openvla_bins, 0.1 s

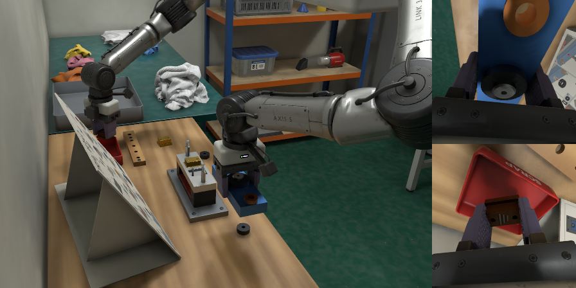R -338 -39 1259, -2 89 46, 87 24 -43, 38. L 46 89 886, -2 89 46, -94 14 -30, 58. Base. Camera 633, 2 -89 -46

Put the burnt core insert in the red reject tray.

127 133 127 128 128 128 76 128 128 128 128 128 128 122 128 128 128
